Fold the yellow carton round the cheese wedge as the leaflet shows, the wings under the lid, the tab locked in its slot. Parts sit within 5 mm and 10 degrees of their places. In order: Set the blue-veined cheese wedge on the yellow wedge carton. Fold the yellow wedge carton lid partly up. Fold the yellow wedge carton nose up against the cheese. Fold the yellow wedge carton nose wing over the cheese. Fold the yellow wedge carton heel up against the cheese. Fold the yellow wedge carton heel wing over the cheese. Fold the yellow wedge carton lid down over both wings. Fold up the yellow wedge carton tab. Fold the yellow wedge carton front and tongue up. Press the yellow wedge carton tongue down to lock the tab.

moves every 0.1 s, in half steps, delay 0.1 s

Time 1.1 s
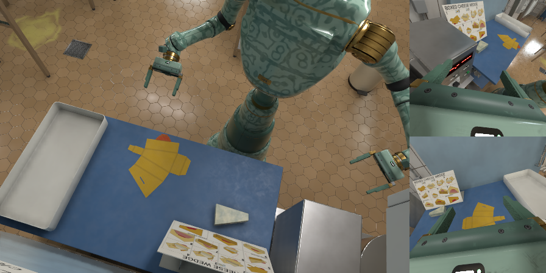C564 R470741413472531409405501530110e541731509 L659745327415547475471499596110e702708411

hold
B501497500
B504488501
B509475502
B514464503
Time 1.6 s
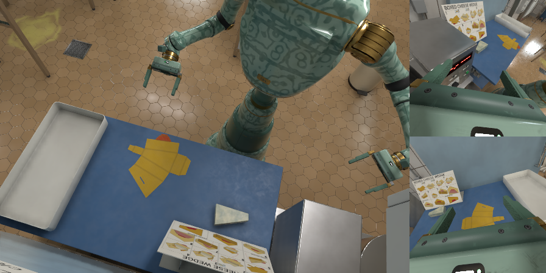C564 R468741414472531409405501530110e539731510 L657746328415547475471499596110e700708412

B517454504
B520446504
B521441504
B522440505
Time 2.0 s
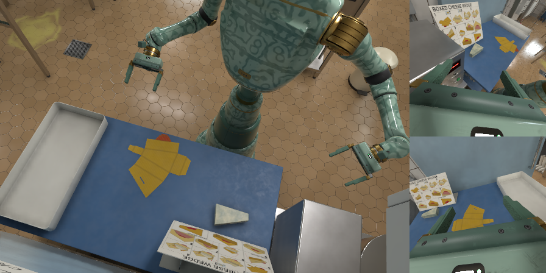C564 R447741419473531409404501529110e520731515 L637745335416547474470499595110e682708419

B522440505
B520445504
B518451504
B515460503
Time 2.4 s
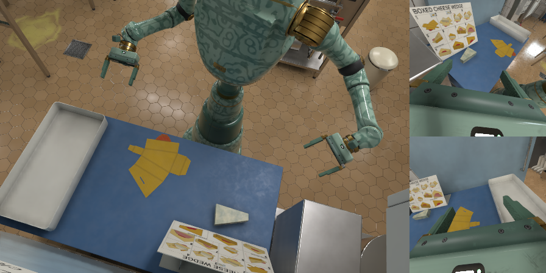C564 R422741425474531408404502528110e494731521 L614745343416547473469499595110e658708428

B510471502
B505484501
hold
hold
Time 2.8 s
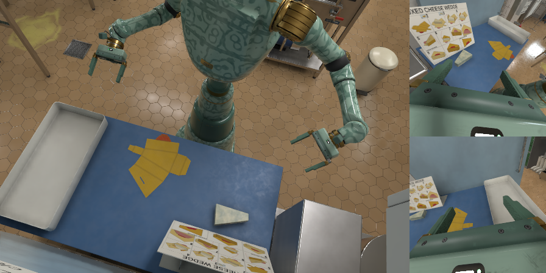C564 R412741427475531408404502527110e481731525 L604745347416547472468499595110e645708432

hold
hold
hold
hold
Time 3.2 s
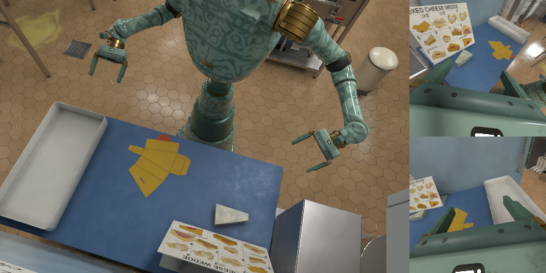C564 R413741427474531408404501527110e481731525 L605745346416547472468499595110e645708432

hold
hold
R491496490504498516460 L476516503514498506485
R481492479506498530460 L452532506528498513500
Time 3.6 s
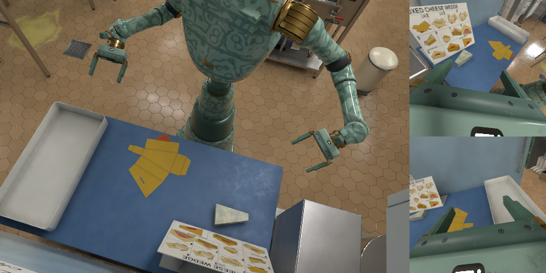C564 R413741427474531408404500527109e481731525 L605745346416547472468498595110e645708432

R477488472507496537460 L439540507535498514500
R479486471508496539482 L440538509536498513500
R480482472508498539500 L440538511536500513500
R483482475508498539500 L439536513536500513500
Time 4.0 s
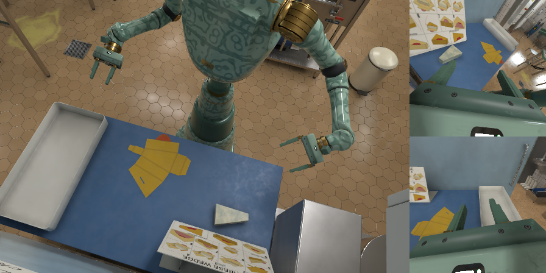C564 R408738421469528409407473524051e478733521 L592754348412543482468471590095e642711428

R483482475507498537500 L436532513536500510500
R483482475508496539500 L433530513538502509500
R484480474508498539500 L431530514536504507500e472524472
R486478475507498537500 L433528515537504504500e469524475
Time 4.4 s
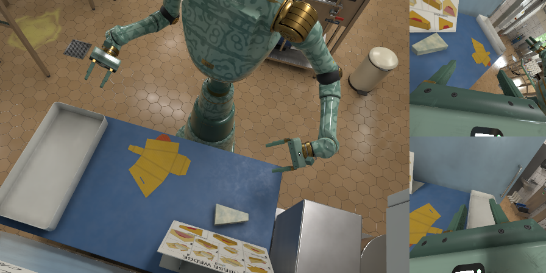C564 R405735416464523410417448520051e476733516 L579760350408539495472446580095e637716422

R488478475507498537500 L433526518538504503500
R487476477508498539500 L433524518537504502500
R487476477507498537500 L431522520537506502500
R490474477507498537500 L430520521537508499500
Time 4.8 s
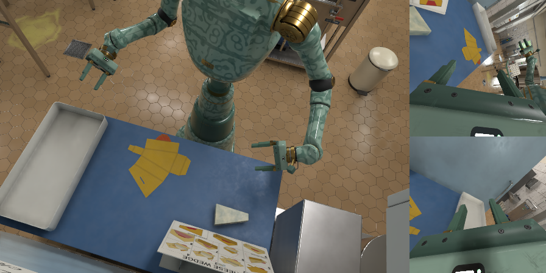C564 R402730410460517410434426515051e473734513 L564766354407536508476426563095e631720416

R491474476507498537500 L433518521537508496500
R493474477507498537500 L434516522536508495500
R494472478507498540500 L435514524537508493500
R495472480507498540500 L438514524536510492500e459514473
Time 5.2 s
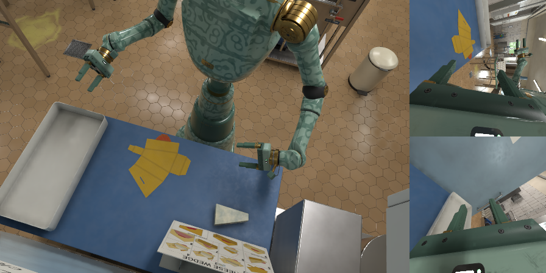C564 R400725405457510410457410510051e469733510 L550770358409534523478412543095e624723409

R497470479505498538500 L439512526533510489500
R497470479507498537500 L441512527533510486500
R500472479507500537500 L444510527532510484500
R500470479505500538500 L445510526532512482500
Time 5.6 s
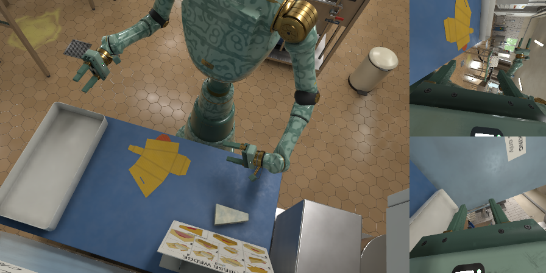C564 R399719401457502410483402506051e464732509 L537773364414533538473406521095e616726403

R502470479505500538500 L451508523529512479500
R501470480505500538500 L454508523527510476500
R504470480504498537500 L459508524525510474500
R505470482504498537500 L462508524525510474500
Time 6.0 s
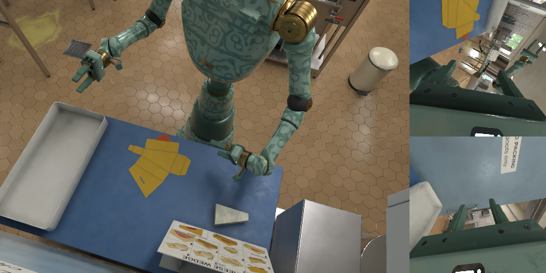C564 R400713396457493410511401502051e460731507 L527774369423537552459409504095e607726396

R506468483505500538500 L467508520523510471500
R509470481505500538500 L470508517518508470500e457498477
R509470481505500538500 L474508513517508468500e459496478
R511472482505500538500 L477508513516508467500
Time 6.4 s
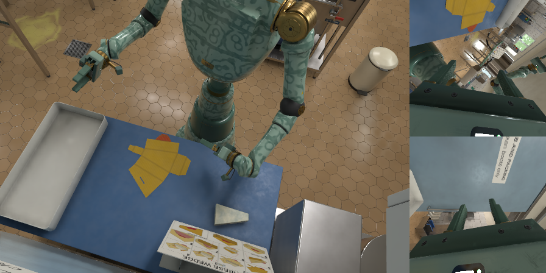C564 R401706392461485409538408499051e455729506 L520776373435542563442419493095e599726391

R512470484503500538500 L481508509514506465500
R512472484503500536500 L485506508511504465500
R509482489502500523500 L493504504507502478500
hold
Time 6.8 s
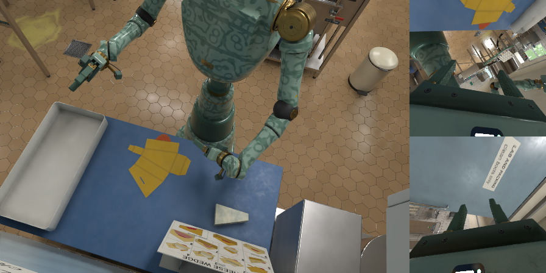C564 R403701388466478409561421496051e451728504 L516778375448550570424436489095e591724385

hold
R501500501500500500500
R503498500500500503500 L500500500500500497500
R506490495501500516500 L497504500502502485500
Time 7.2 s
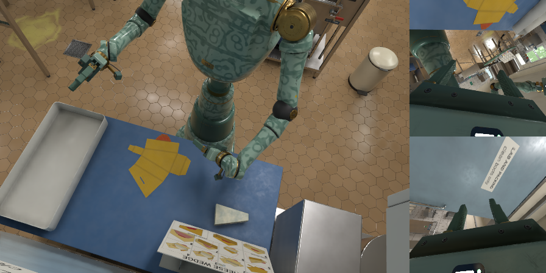C564 R404701388466477409562422496051e450727504 L516778375449550570423437489095e590724385

R512478489503502530500 L496506498504502472500
R515474484504502537500 L495506494506500465500
R518472484503500538500 L498506491503500462500
R519476485503500538500 L502506487500500462500
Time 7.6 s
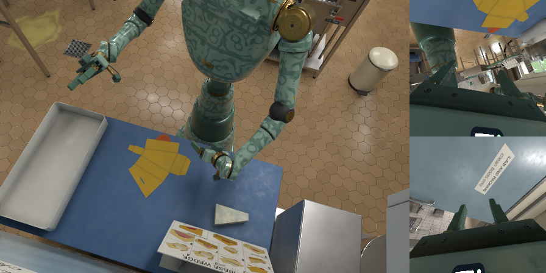C564 R406697386470472409577436495051e448726503 L515779374460557572412455487095e586722382

R520476487501502540500 L503506486499498463500
R520478487501502540500 L506504483497496462500
R522476485503500538500 L510502478495494462500
R523478487501500537500 L511500474493494463500
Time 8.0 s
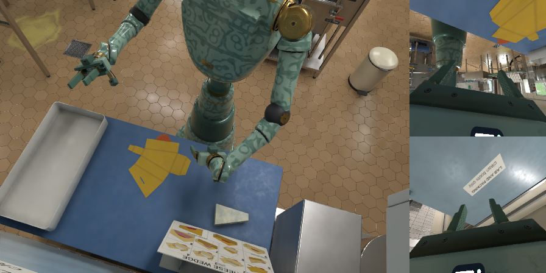C564 R410692383479465409592461493051e444724501 L516781370476566571403480486095e580718377

R525480488500500538500 L513500469492492464500
R525482488500502541500 L514498468490490466500
R525482488501502540500 L516496464487490465500
R526484490500500538500 L517494463487490465500e483472475
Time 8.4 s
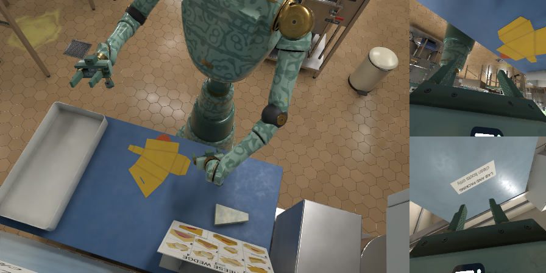C564 R415688380488461409599488492051e441722499 L519781364490575566402505480095e576714373

R526486490498500537500 L516492461486488467500e481468474
R526486490497500538500 L518492457484488468500e484466474
R527488491500500538500 L519490456484488468500e483466478
R529490493498500540500 L520486454483486470500e487468477
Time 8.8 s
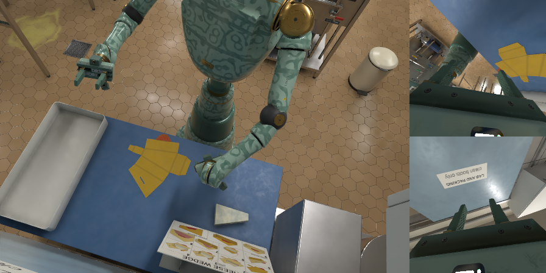C564 R420685378499458409598515492051e438720497 L523779355504582557408525470095e573708368

R529490493498500540500 L520482454481484471500e488468478
R529492493498500540500 L522480453480484472500
R529494493497500538500 L522478450480484472500
R527496494497500538500 L521478449479484474500e485468484
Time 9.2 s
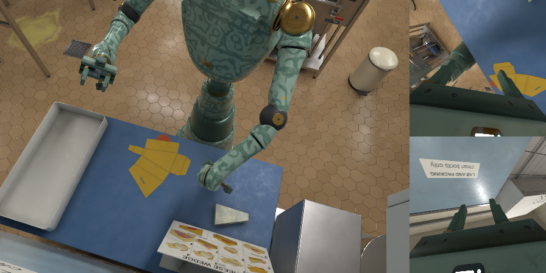C564 R426683376511458410590543491051e435717496 L527776345516587547419539456095e570701363

R527498494497500538500 L521476449479482474500e484464482
R526500495497498538500 L522472447477482475500e488466484
R527502497497498538500 L525470447478482476500e489470488
R527502497495498539500 L525466447477482478500e489468485
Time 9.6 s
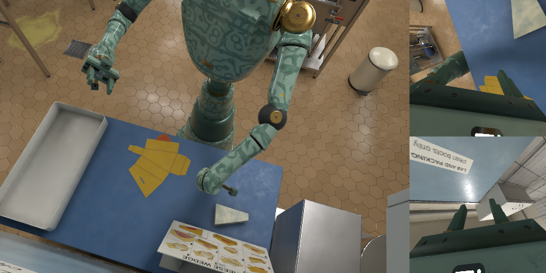C564 R432683375523460411575565490051e432715495 L532771334527589536434544440095e567695360

R527504497494498538500 L524464449475480479500e492468485
R527508497494498538500 L524462449475480479500e491468487
R526508498497498538500 L524462449475480479500e488468492
R524510500495496539500 L525458447474480480500e489468491
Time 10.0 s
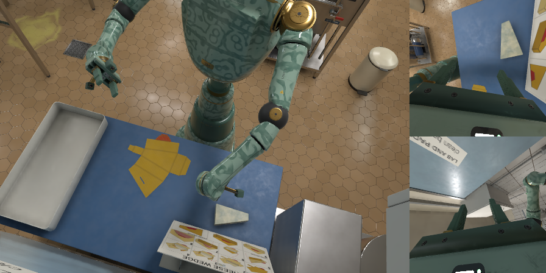C564 R437685374534464413554583487051e430713493 L537763323536590526450542424095e565688357

R523510501494496538500 L524454449473480482500e492468491
R523514501494496538500 L525452450473480482500e492468491
R521516502494496538500 L525452450474480483500e492468494
R520518501494496538500 L526450452472480485500e495468491
